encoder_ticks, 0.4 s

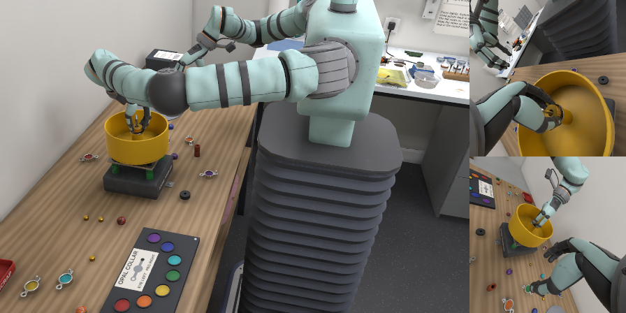R joints 44 43 -40 130 78 -105 72, 396 -86 252, 0 0 -100, 82 57 0, 50, tips 13 8 105, 20 71 105, 5 70 105. L joints 76 37 -75 66 142 -91 -59, 497 94 187, 6 10 -99, 56 82 12, 20, tips 14 -23 104, 21 -55 105, 4 -56 105. Torso joints 345. Base. Camera 99 1081 822, 10 -82 -57, -98 -17 7
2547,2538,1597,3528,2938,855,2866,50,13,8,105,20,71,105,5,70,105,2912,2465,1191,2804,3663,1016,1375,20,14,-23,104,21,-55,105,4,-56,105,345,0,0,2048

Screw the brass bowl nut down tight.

2546,2539,1598,3529,2938,856,2866,50,12,8,105,20,71,105,5,70,105,2913,2455,1195,2790,3674,985,1347,5,14,-49,94,18,-41,101,5,-45,100,345,0,0,2048
